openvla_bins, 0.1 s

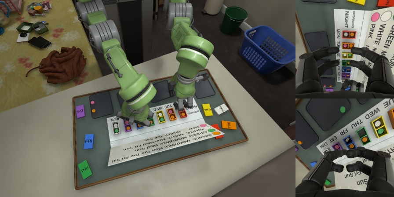R -52 79 623, -11 39 92, 95 30 -2, 0, tips 0 0 147, 18 11 108, -18 11 109, -18 -11 109. L 119 5 618, -1 48 88, 27 84 -46, 25, tips 18 21 130, 18 -20 131, -18 -20 131, -18 20 130. Base. Camera 666, 0 -49 -87

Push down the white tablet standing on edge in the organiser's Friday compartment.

130 128 136 136 131 137 0 128 128 128 128 128 128 128 128 128 128 128 128 128 128 128 128 128 128 51 128 128 128 128 128 128 128 128 128 128 128 128 128 128 128
